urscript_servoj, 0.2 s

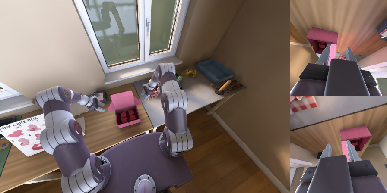R joints 13 53 17 77 40 46 46, 518 -186 943, 1 47 -88, -100 1 -1, 50. L joints 12 56 12 78 39 48 48, 523 181 945, -1 -47 -88, 100 -1 -1, 50. Torso joints 810. Base. Camera 14 -24 1677, 55 -20 -81, -33 -94 0
servoj([0.2193, 0.9248, 0.2939, 1.3519, 0.6940, 0.7990, 0.8082]) # right
rq_move(119) # right
servoj([0.2094, 0.9843, 0.2060, 1.3576, 0.6725, 0.8362, 0.8379]) # left
rq_move(119) # left
set_torso([0.810])
set_base([0.000, 0.000, 0.0000])

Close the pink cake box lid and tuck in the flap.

servoj([0.2084, 0.9428, 0.3070, 1.3435, 0.7476, 0.7923, 0.7860]) # right
servoj([0.1933, 1.0241, 0.2009, 1.3200, 0.6899, 0.8514, 0.8259]) # left
set_base([0.000, 0.000, 0.0005])
